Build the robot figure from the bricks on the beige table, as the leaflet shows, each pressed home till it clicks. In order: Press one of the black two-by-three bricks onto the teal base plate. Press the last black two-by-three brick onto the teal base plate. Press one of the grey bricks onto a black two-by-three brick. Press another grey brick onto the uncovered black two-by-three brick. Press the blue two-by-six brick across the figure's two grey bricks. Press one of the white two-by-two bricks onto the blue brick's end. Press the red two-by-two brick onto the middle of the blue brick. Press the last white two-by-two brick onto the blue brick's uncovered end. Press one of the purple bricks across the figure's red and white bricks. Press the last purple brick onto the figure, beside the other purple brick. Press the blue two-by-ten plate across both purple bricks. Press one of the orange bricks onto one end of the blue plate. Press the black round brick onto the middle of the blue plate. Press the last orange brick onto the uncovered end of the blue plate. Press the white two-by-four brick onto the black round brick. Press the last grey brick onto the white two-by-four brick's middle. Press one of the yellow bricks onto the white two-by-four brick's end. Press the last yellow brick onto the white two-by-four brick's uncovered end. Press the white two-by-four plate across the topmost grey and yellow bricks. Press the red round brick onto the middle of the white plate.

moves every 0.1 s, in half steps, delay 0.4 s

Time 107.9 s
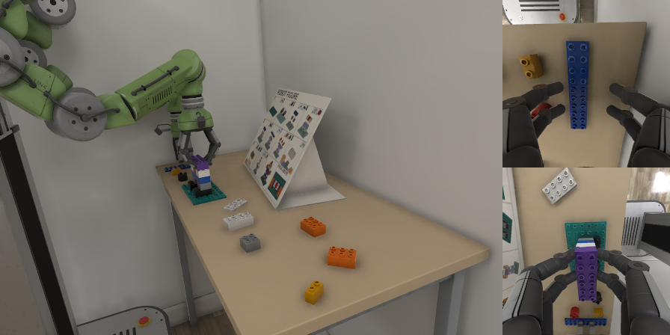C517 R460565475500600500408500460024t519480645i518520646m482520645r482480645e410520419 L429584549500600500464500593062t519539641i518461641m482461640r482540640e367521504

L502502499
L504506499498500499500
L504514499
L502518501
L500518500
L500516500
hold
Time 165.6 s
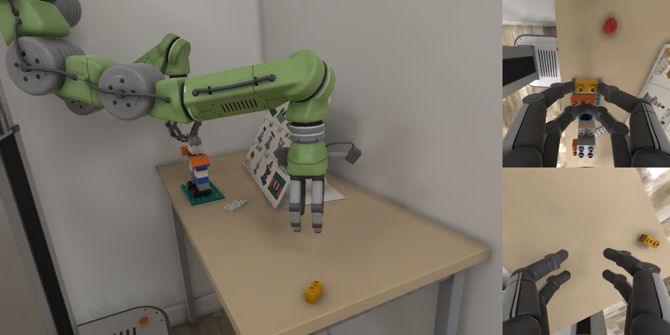C517 R524571393500600500478500403050t518467646i518533646m482533646r482467646e447509405 L447550499499600501591500540024t518520645i518480646m482496645r482505645e374517502

Re502500501 L529486423e539480474
Re502504501 L524492434e535488475
L516506455e524500484
R498498501 L509520476e513508491
R498498501 L505526491e503510497
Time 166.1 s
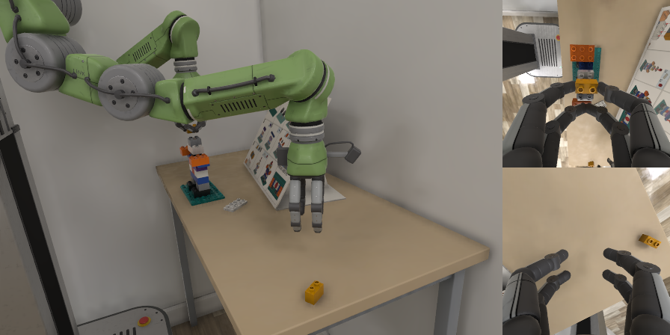C517 R524571393500600500478500403050t518467646i518533646m482533646r482467646e447509405 L456541480499600501591500540024t518520645i518480646m482496645r482505645e386504497

L501524498e498510501
Re504492499 L498518501
L496510501
L498504501
hold
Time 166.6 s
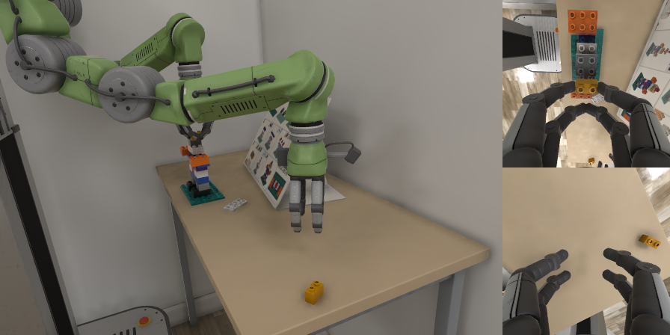C517 R524572393500600500478500403050t518467646i518533646m482533646r482467646e447510405 L461544469499600501591500541024t518520645i518480646m482496645r482505645e391503493

hold
hold
hold
hold
L495498503
R498496501
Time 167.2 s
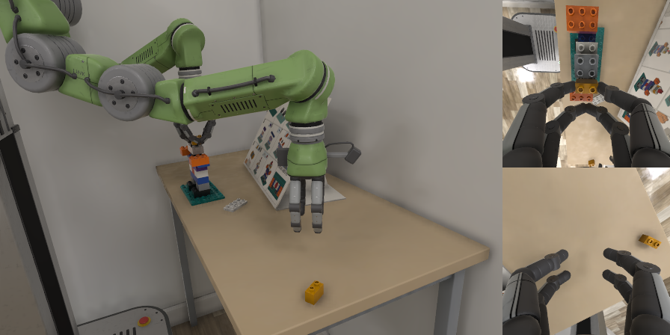C517 R524572393500600500478500403050t518467646i518533646m482533646r482467646e447509405 L461547469500600500591500541024t518520645i518480646m482496645r482505645e391504493

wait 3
L495500503500502500500
L494502505
L494504505
hold
L497504503
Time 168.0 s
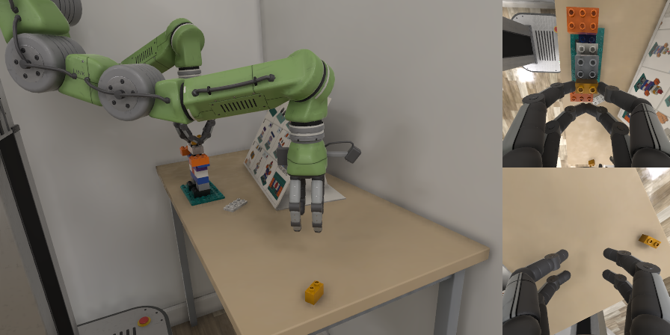C517 R524571393500600500478500403050t518467646i518533646m482533646r482467646e447509405 L461547469500600500591500541024t518520645i518480646m482496645r482505645e390504493

L498506501
L498508501
L498508501t501468483i500547469
L498510501
L498510501
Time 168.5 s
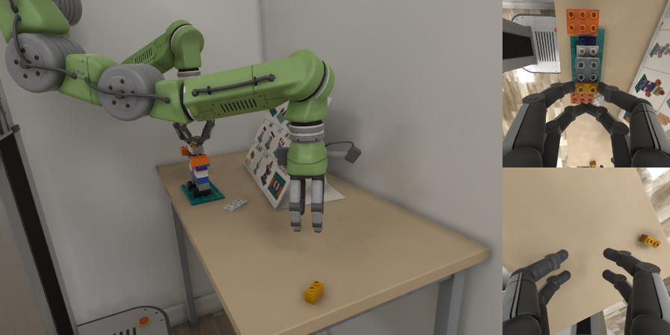C517 R524571393500600500478500403050t518467646i518533646m482533646r482467646e447509405 L460548470500600500592500540024t518520645i518480646m482496645r482505645e390505494

hold
L496508501
hold
hold
R495498490500506500500e501512496 L495504503t499475489i500538479m500533477r500467477
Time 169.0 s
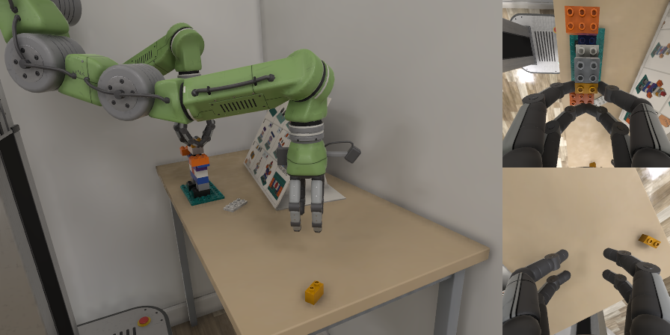C517 R524571393500600500478500403050t518467646i518533646m482533646r482467646e447509405 L460549470500600500592500540024t519520645i518480645m482496645r482505645e390506494

R492498472500512500500e499510489 L495500503t500491497i500514495m500512494r500488494e500508500
R486500450500520500500 L497498503t500501500i500500501m500499500r500500501
R482498428500528500500 Li500499500r500501500
R477502416500534500500 Lt500501500i500499500m500499500r500501500
R476506412500536500500 L496498501t500502500i500499499m500499499r500502499
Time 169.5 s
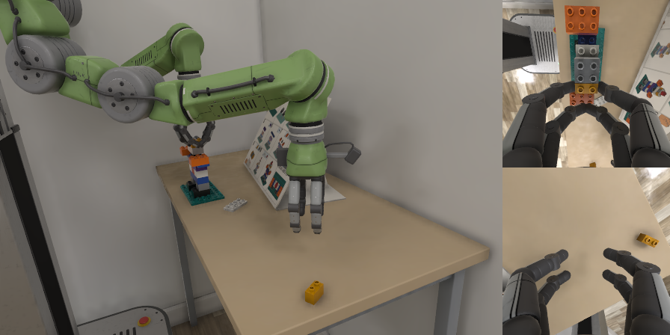C517 R524571392500600500476500403050t518467646i518533646m482533646r482467646e447510405 L460549469500600500592500540025t519520645i518480645m482495645r482505645e390506494

R479518423500534500500 L498490501t500506500i500495500m500494500r500507500
R483526439499528502500 L498482501t500514500i500489500m500481500r500519500
R490526464498518501500 L497466503500498500500t500513500i500488500m500477501r500523501
R494522486498508499500 L496456507500494500500t500507501i500493501m500481501r500519501
R497512497 L494458519500492500500t500500501i500499501
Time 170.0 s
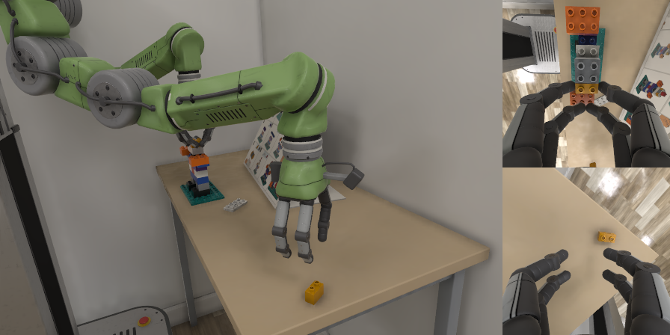C517 R519572372500600501451501413050t518467646i518533646m482533646r482467646e446511397 L460549470500600500592500540030t519523646i518477646m482492646r482507646e390507494

L492466533500492500500t500497500
L490480547500490500500t500497500i500501500m500498500
L489494559500488500500
L485508573499486502500e481512521
L483520585499484502500
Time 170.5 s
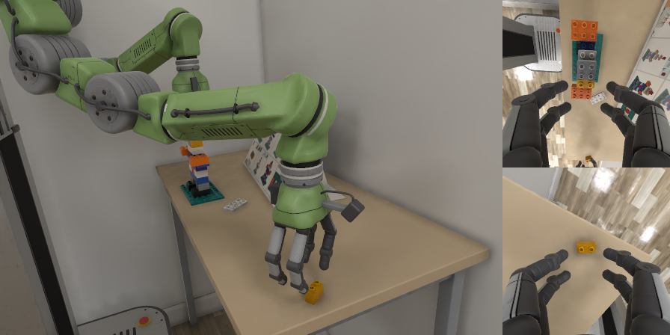C517 R517579363499600500439500421050t518467646i518533646m482533646r482467646e446512393 L460539472500600500590500544053t519536647i518466647m482469646r482532646e390501494

L483530593502482501500
R498496501 L482534595502482501500
L482538595502482501500
L483540593502482501500
R498498499 L482546587502482501500
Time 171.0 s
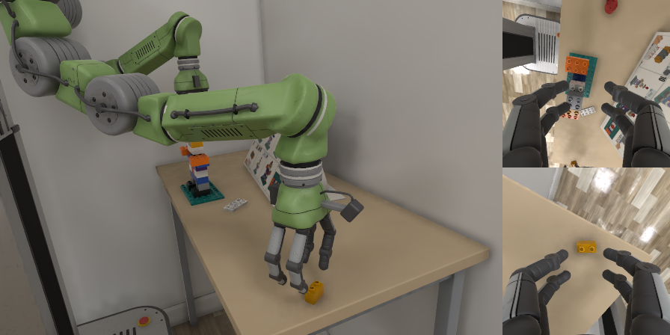C517 R517579363500600500439500421050t518467646i518533646m482533646r482467646e446513393 L457540489500600499584501554050t519533646i518467647m482467646r482532646e385502500

L485550579502482499500
L487552571502482499500e491524510
L488556561502484499500
L489562551502486499500
L489568543500486500500
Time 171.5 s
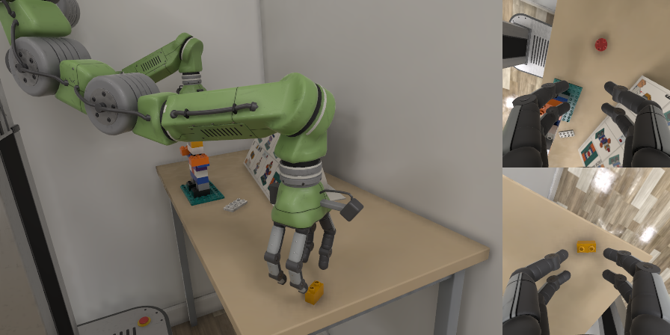C517 R517579363500600500439500421050t518467646i518533646m482533646r482467646e446513393 L453551514499600499574501567050t519533646i518467647m482467646r482532646e379509505

L493568529500486500500
L495562517502486499500
L497546510
L497528503
L496514501501498498500
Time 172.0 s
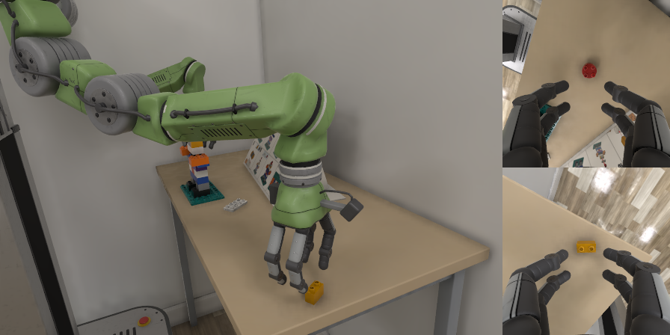C517 R517579363500600500439500421050t518467646i518533646m482533646r482467646e446513393 L450567530499600499563501578050t519533646i518467647m482467646r482532646e378517507

hold
hold
hold
R498514501t500504500i500496500m500496500r500504500
R498528501
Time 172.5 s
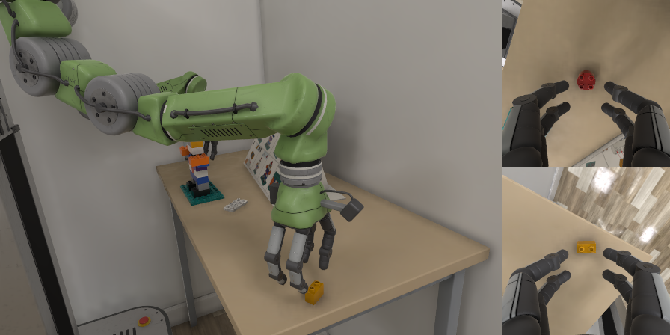C517 R517579363500600500439500421050t518467646i518533646m482533646r482467646e446513393 L449579532500600500557500582050t519533646i518467647m482467646r482532646e377522507

R498528501t500504500i500496500m500496500r500504500
R500518500t500504500i500496500m500496500r500504500
R498508499t500504500i500496500m500496500r500504500
Rt500504500i500496500m500496500r500504500
Rt500504500i500496500m500496500r500504500
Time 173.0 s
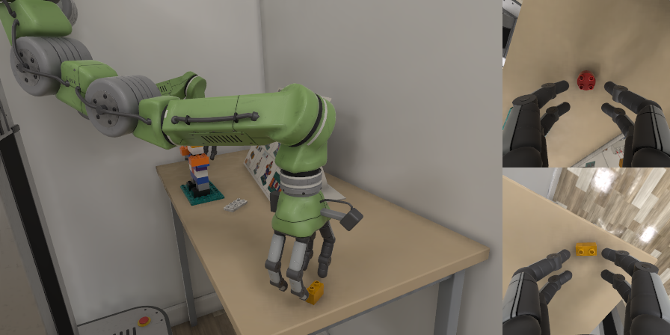C517 R517583363499600500439500421043t518470646i518530646m482530646r482470646e446513393 L449579532500600500557500582050t519533646i518467647m482467646r482532646e377522507

Rt500504500i500496500m500496500r500504500
Rt500504500i500496500m500496500r500504500
Rt500504500i500496500m500496500r500504500
Rt500499500i500501500m500496500r500504500
Rm500496500r500504500
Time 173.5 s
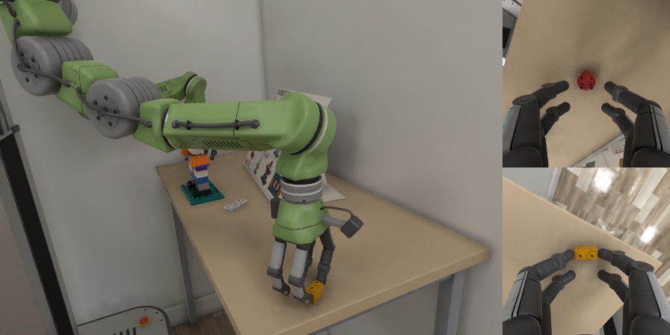C517 R517585363500600500439500421032t518476646i518524646m482524646r482475646e447514393 L449579532500600500557500582050t519533646i518467647m482467646r482532646e377522507

Rm500496500r500504500
Rm500496500r500504500
Rm500496500r500504500
Rm500496500r500504500
R498498501m500496500r500504500
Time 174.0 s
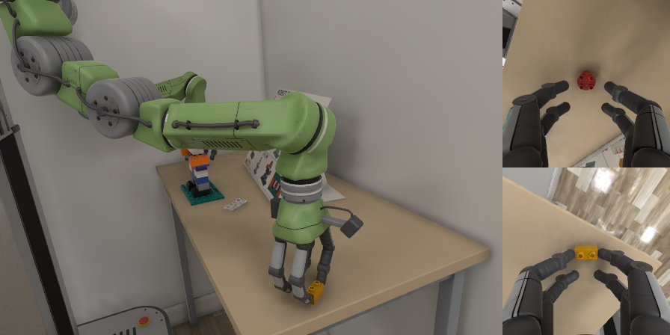C517 R517585363500600500439500421031t518477646i518524647m482519646r482481646e447514393 L449579532500600500557500582050t519533646i518467647m482467646r482532646e377522507

Rm500496500r500504500
Rm500496500r500504500
Rm500496500r500504500
Rm500496500r500504500
Rm500496500r500504500
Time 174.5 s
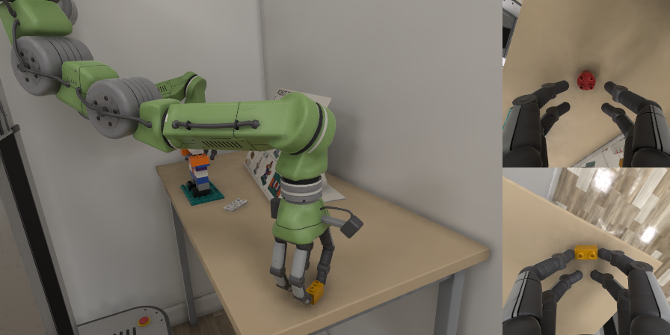C517 R517585363500600500439500421032t518477646i518524646m482513646r482487646e446514393 L449579532500600500557500582050t519533646i518467647m482467646r482532646e377522507

Rm500496500r500504500
Ri500499500m500499500r500501500
R498494501t500514495i500480493m500482490r500518490
R498488501t500501500i500498500m500498500r500503500
R495478509t500504499i500494498m500493497r500507497
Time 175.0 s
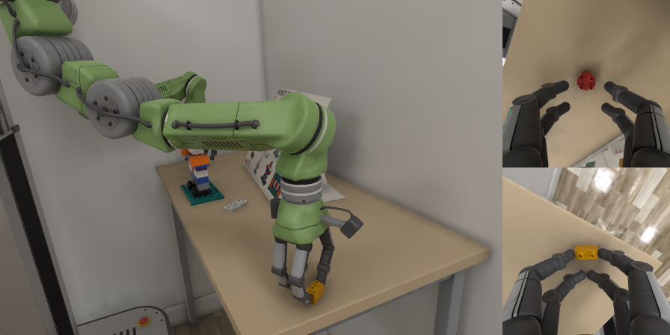C517 R517585363500600500439500421032t518477646i518524646m482508646r482492646e446514393 L449579532500600500557500582050t519533646i518467647m482467646r482532646e377522507

R490468520t500517494i500475490m500476486r500525486
R479462544t500530486i500459477m500460470r500539470
R467462567t500533482i500455472m500457464r500542464
R460462584500504500500t501534481m500457464r500543464
R458464592500510500500t501533482i500455472
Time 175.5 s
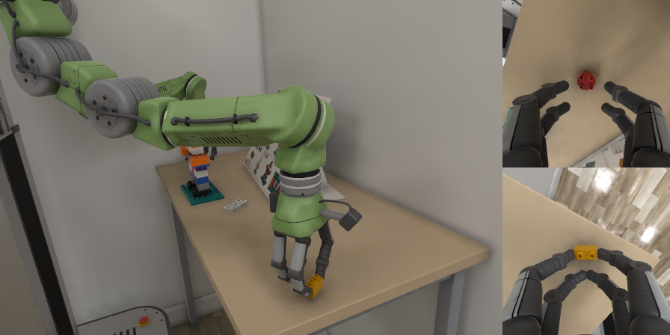C517 R517582364500600500439500421028t518478646i518522646m482506646r482494646e446514394 L449579532500600500557500582050t519533646i518467647m482467646r482532646e377522507

R457466594501518502500
R457466594501524502500
R460466592501526502500
R459468594501526502500
R459468594501526502500
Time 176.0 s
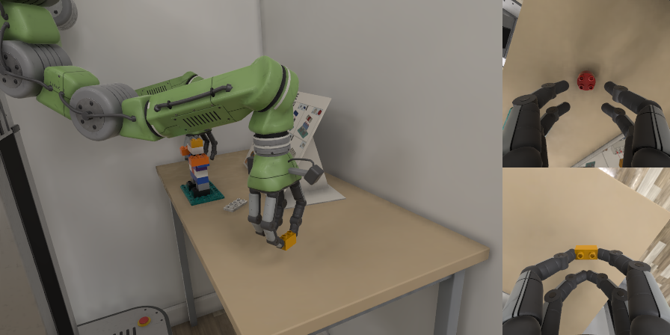C517 R507572384501600499435500424025t519480645i518521645m482505645r482496645e434517403 L449579533500600500557500582050t519533646i518467647m482467646r482532646e377522507

R459468594502526501500
R459468594502526501500
R459470594501526502500
R461472597501522502500
R463472597501518502500e488480513 Le500502500
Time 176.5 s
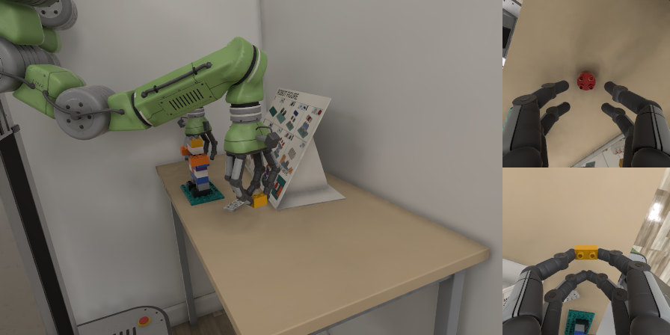C517 R497563410501600499418500442025t519480645i518521645m482505645r482496645e422517411 L449579533500600500557500582050t519533646i518467647m482467646r482532646e377522507

R463470595e490472512 Le500504500
R461470595
R459472596
R457470596
R454468593
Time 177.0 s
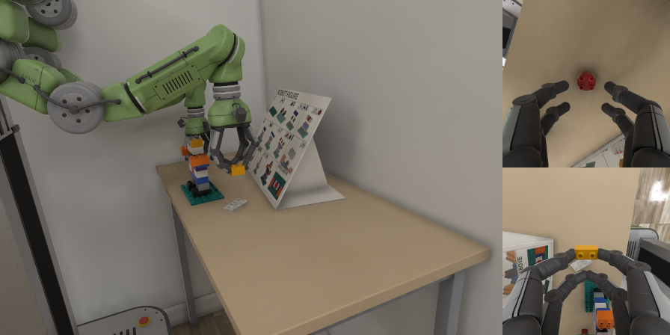C517 R487556433500600499409500459025t519480645i518521645m482505645r482496645e415515415 L449579532500600500557500582050t519533646i518467647m482467646r482532646e377522507

R450468589t499532483i501454472
R445468586i501454472
R442466583i501454472
R438466575i501454472
R438472569i501454472
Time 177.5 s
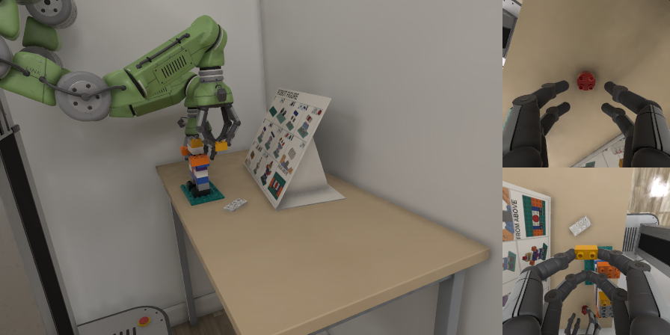C517 R474547462500600499408500460025t519480645i518521645m482505645r482496645e415510420 L449579533500600500557500582050t519533646i518467647m482467646r482532646e377522507

R445484559i501454472
R452496548i501454472
R464514535i501454472
R474530524i501454472
R486532512i501454472e498520501 Le500502500
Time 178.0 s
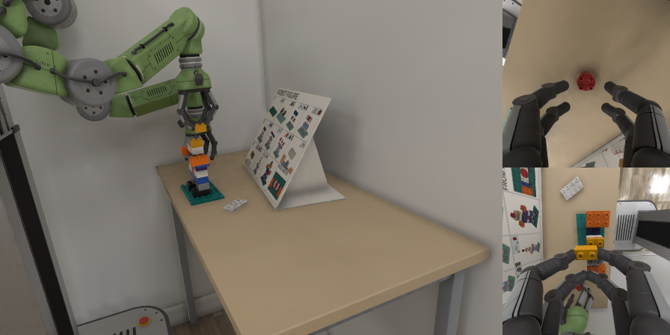C517 R460539481500600499408500460025t518480645i518521645m482505645r482496645e414504426 L449579533500600500557500582050t519533646i518467647m482467646r482532646e377522507

R494526505i501454472e497514497
R498518499i501454472e497510497
R499510498i501454472e499506498
Ri501454472e499500498
Ri501454472
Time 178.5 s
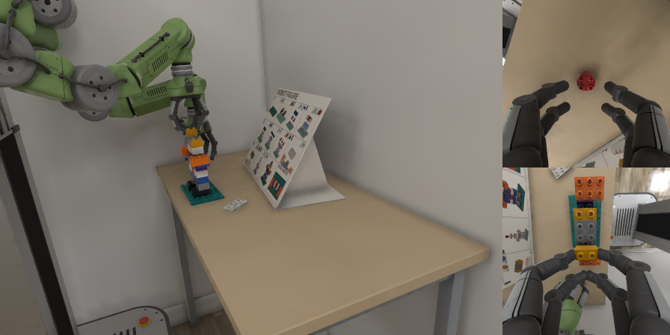C517 R451544490500600500408499460025t518480645i518521645m482505645r482496645e413507429 L449579533500600500557500582050t519533646i518467647m482467646r482532646e377522507

R498500499i501454472
Ri501454472
Ri501454472
Ri501454472
Ri501454472
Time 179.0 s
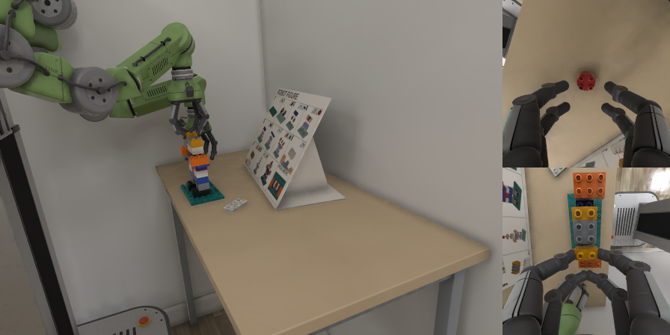C517 R451546490499600500408500460025t518480645i518521645m482505645r482496645e413508428 L449579533500600500557500582050t519533646i518467647m482467646r482532646e377523507

Ri501454472
R499500496i501454472
Ri501454472
Ri501454472
Ri501454472
Ri501454472
Ri501454472
R501500498i501454472
R504500495i501454472
R502502494i501454472
R499502496i501454472
R499502496
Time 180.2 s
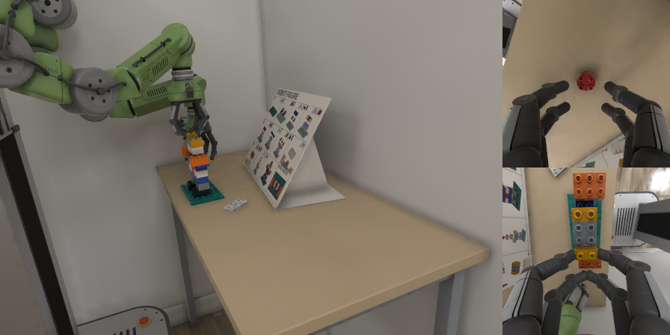C517 R451547490499600500408500460025t518480645i518521645m482505645r482496645e413509428 L449579533500600500557500582050t519533646i518467647m482467646r482532646e377523507

R499504498e497496495 Le500502500
R498508499e497496495
R498510499e497500495
R499510498e499504496
R499512498e499508498
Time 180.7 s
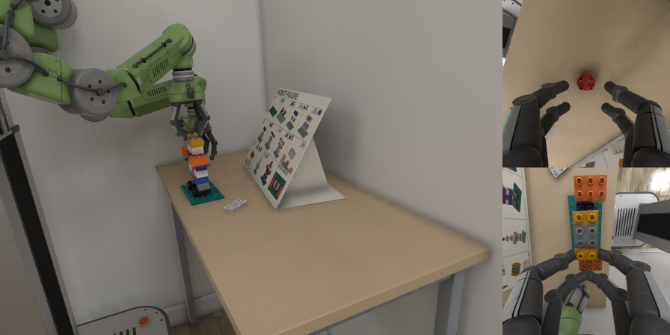C517 R452547489499600500408500460025t518480645i518521645m482505645r482496645e413509427 L449579533500600500557500582050t519533646i518467647m482467646r482532646e377523507

Re499508498
Re501508498 Le502492501
R499508496
hold
hold
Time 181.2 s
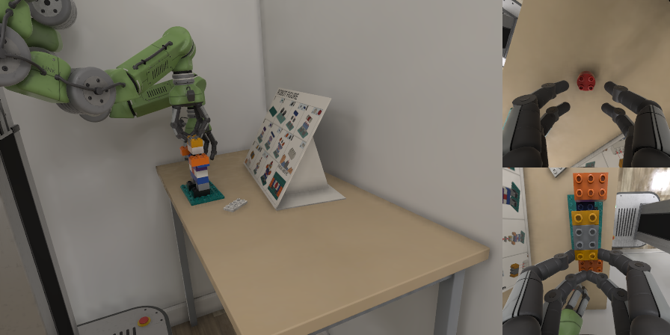C517 R452549489500600500408500460024t518480645i518521645m482505645r482496645e413508427 L449579533500600500557500582050t519533646i518467647m482467646r482532646e377523507

R499504496t500517493i501474489m500475485r500525485
R499500496t500501500i500499500m500499500r500501500
R499500496502502501500t500499500i500501500m500501500r500499500
Rt500499500i500501500m500501500r500499500
Rt500498500i500501500m500501499r500499499
Rt500498500i500501500m500502499r500498499
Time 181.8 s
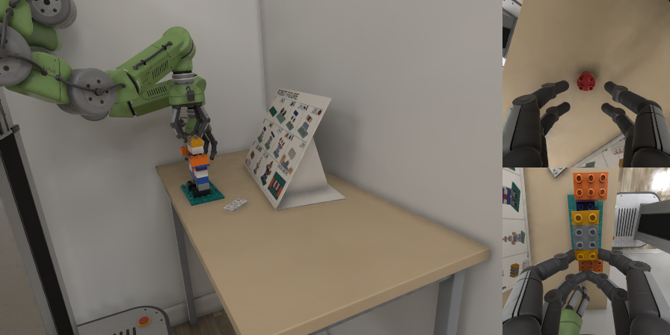C517 R452549489500600500408500460025t518480645i518521645m482505645r482495645e413509427 L449579533500600500557500582050t519533646i518467647m482467646r482532646e377522507

Rt500493500i500506500m500510500r500490500
Rt501492501m500516501r500484501
Rt501495501i500503501m500515501r500485501
Rt500499501
Rt500495502i500505502m500511502r500489502
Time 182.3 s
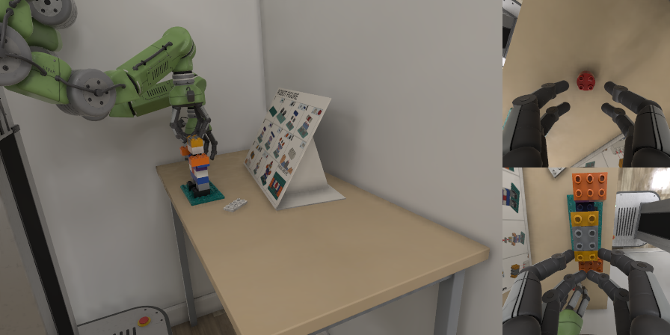C517 R452549489500600501408500461031t518477646i518524646m482508646r482493646e412509427 L449579533500600500557500582050t519533646i518467647m482467646r482532646e377522507

Rt500481504i500520504m500524504r500475504
Rt500466502i500536502m500539502r500461502
Rt500467499i500538498m500541498r500459498
Rt500474496i500527496m500529496r500472496
hold
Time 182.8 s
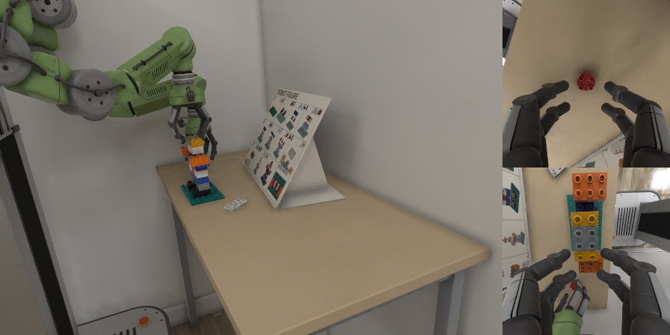C517 R452549489500600501408500461043t518470647i518529647m482524647r482476647e412509427 L449579533500600500557500582050t519533646i518467647m482467646r482532646e377522507

hold
hold
R498484499t500506500i500497500m500497500r500502500
R499468498t500513500i500492500m500492500r500508500
R504458493t500512500i500489500m500489500r500511500
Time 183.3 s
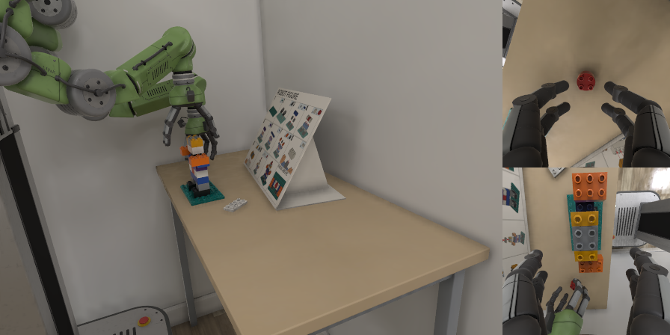C517 R452549489500600501408500461126t518427647i518573647m482573647r482428647e412509427 L449579533500600500557500582050t519533646i518467647m482467646r482532646e377522507

R511458483t500509499i500490499m500490499r500510499
R527474464t500506499i500490499m500490499r500510499
R544496444t500505500i500490500m500490500r500510500e505504485
R556512431t500505500i500489500m500488500r500512500e506514481
R565524421t500506500i500488500m500488500r500512500e504512480
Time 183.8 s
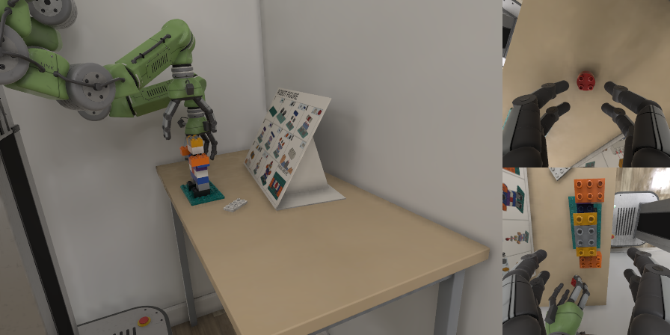C517 R453543489500600501408500461113t518437647i518566647m482566647r482435647e413505427 L449579533500600500557500582050t519533646i518467647m482467646r482532646e377522507

R568526418t500507500i500489497m500489497r500511496e507512483 Le502498501
R566526420t500508500i500490494m500492496r500507497
R560524426t500508500m500494495r500505495
R553524434t500508496m500497496
R543530448t500503499i500496499m500496499r500505499
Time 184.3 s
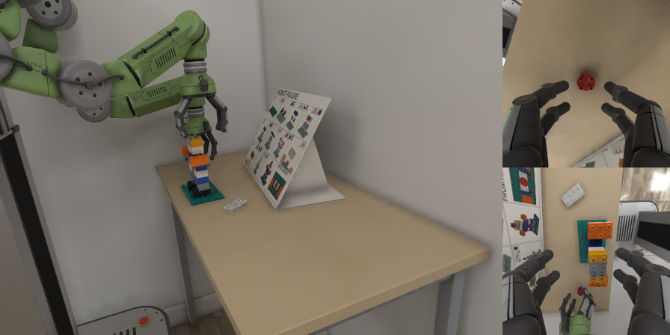C517 R466543474499600501408500461088t518446646i518549647m482549647r482451647e414505422 L449579533500600500557500582050t519533646i518467647m482467646r482532646e377523507

R532534462499504498500t500513500i500481496m500481495r500520495
R520534475499518498500t500504497i500499500m500499500r500501500
R511534484498530499500t500511497i500490498m500490498r500510498
R505536489498536499500t500495498i500511501m500511501r500489501
R504536493501538498500t500495498
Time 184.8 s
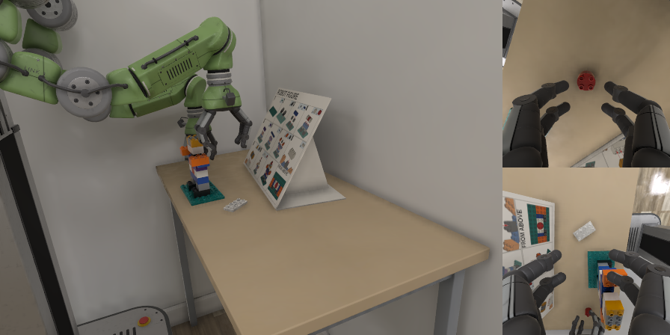C517 R482550455499600501408499461065t518458644i518539641m482539641r482461641e417509419 L449579533500600500557500582050t519533646i518467647m482467646r482532646e377523507

R504536493501538498500t500494498e497518497
R502536494500538500500
R501538496498538499500
R501538498499538498500
R500536500501538498500
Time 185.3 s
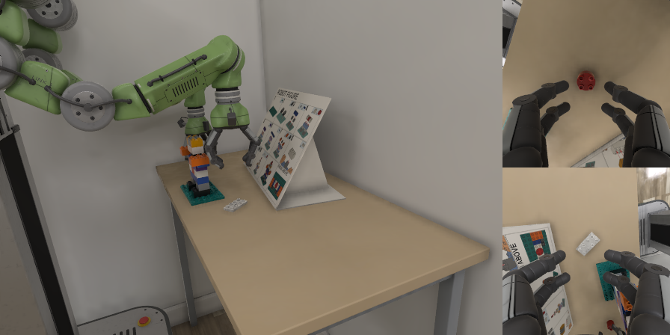C517 R485559450499600500402499483053t518464643i518533640m482533640r482467640e417516418 L449579533500600500557500582050t519533646i518467647m482467646r482532646e377523507

R499538498500538500500
R499538498500536500500
R496538499501536498500
R498532499501534498500
R498530499500530500500
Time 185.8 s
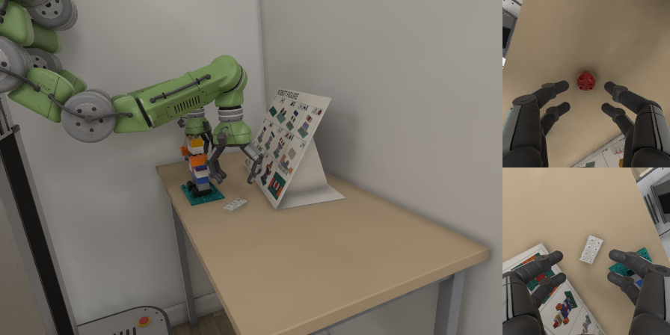C517 R486571450500600500403500523063t518460640i518539640m482539640r482461641e417521418 L449579533500600500557500582050t519533646i518467647m482467646r482532646e377523507

R498526499500518500500
R498520499501508498500
R498510499
hold
hold
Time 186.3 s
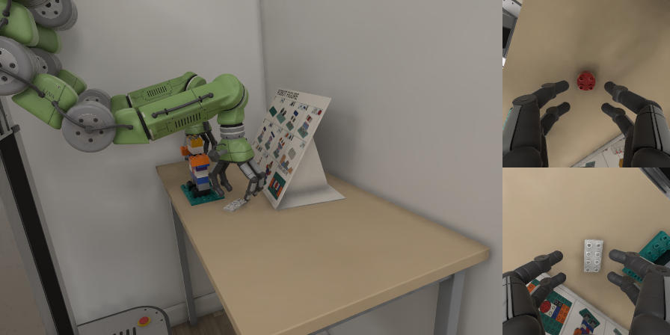C517 R486581449500600500415500553063t518460640i518539640m482540640r482461641e416525418 L449579533500600500557500582050t519533646i518467647m482467646r482532646e377523507

R498502499
R500506500
R500510500
R498516499
R498518499
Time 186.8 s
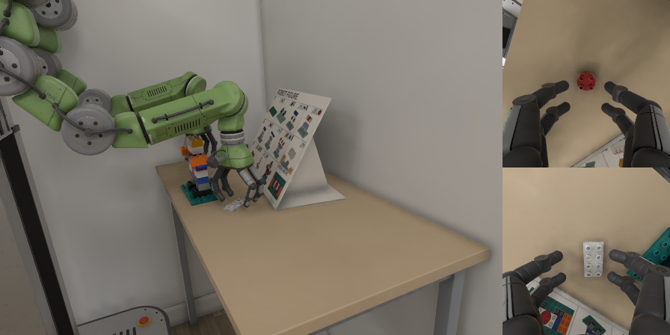C517 R486584449500600500417500556063t518460640i518539640m482540640r482461641e416527418 L449579533500600500557500582050t519533646i518467647m482467646r482532646e377523507

R498514499
R498506499
hold
hold
R496510499t500502498i500497496m500497496r500503496
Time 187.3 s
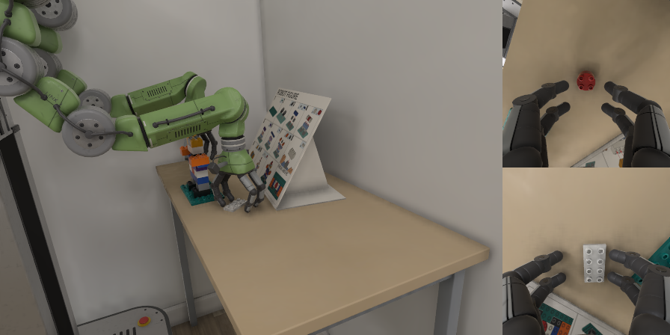C517 R487588449500600500417500556063t518460640i518539640m482540640r482461640e416527418 L449579533500600500557500582050t519533646i518467647m482467646r482532646e377523507

R496516499t500505493i500495493m500495493r500505493
R496518499i500494493m500495493r500505493
R496516501t500505496i500495494m500495494r500504494
R496512499i500495497m500495497r500504497
R494512500t500502499i500495498m500495498r500505498
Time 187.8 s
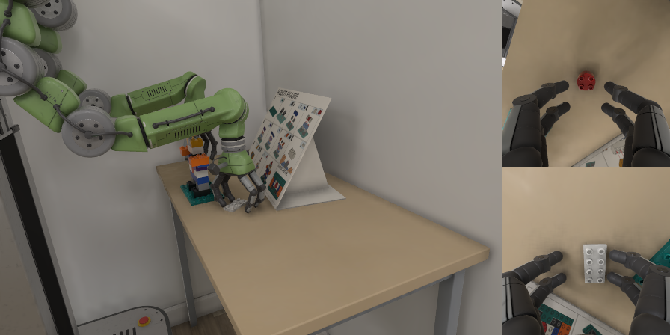C517 R487589449501600500417501556061t518461639i518538638m482538638r482463638e416528418 L449579533500600500557500582050t519533646i518467647m482467646r482532646e377523507

R494510500501500502500t500504498m500496499r500504499
Rt500505499i500495500m500495500r500504500
Rt500505500i500495500m500495500r500505500
Rt500504500r500505500
Rt500504500i500495500m500495500r500505500
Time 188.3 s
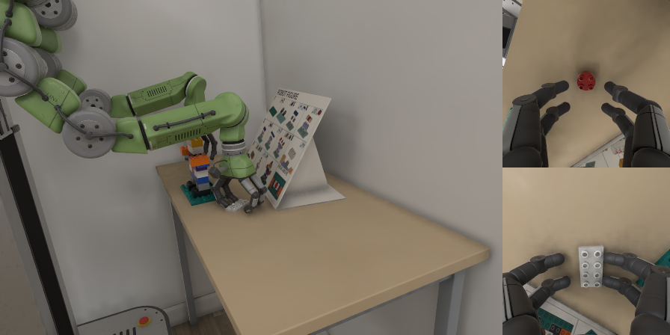C517 R487591449501600499417501556048t518465631i518529631m482530631r482470631e416528418 L449579533500600500557500582050t519533646i518467647m482467646r482532646e377523507

Rt500505500i500496500m500495500r500505500
Ri500496500r500505500
Rt500504501i500496501m500500501r500500501
Rt500504501i500499501
Rt500499500
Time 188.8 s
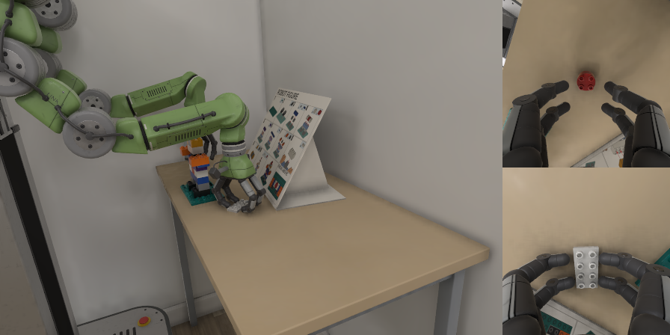C517 R487591450501600500417500556036t518472630i518524630m482524630r482476630e416528418 L449579533500600500557500582050t519533646i518467647m482467646r482532646e377523507

Rt500507496i500488494m500487494r500513494
Rt500514492i500477486m500476486r500524486
Rt500520489i500471480m500470480r500531480
Rm500471481
hold
hold
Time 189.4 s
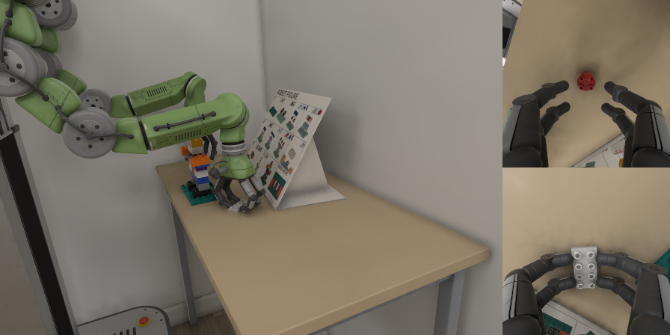C517 R487591450500600500417500556026t518477630i518519629m482520629r482478630e416528418 L449579533500600500557500582050t519533646i518467647m482467646r482532646e377523507

R496500499
R496494499
R496474499
R498450499
R498426499
R498408499500498500500
R497406503499488502500
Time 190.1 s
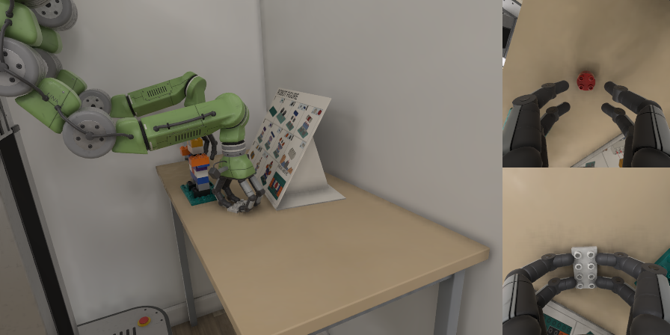C517 R486591450500600500417500556026t519478630i518520629m482520629r482478630e416528418 L449579533500600500557500582050t519533646i518467647m482467646r482532646e377523507

R494414507499478502500
R488422511499470502500
R483430516499466502500
R475444522499466502500
R468458530499468502500
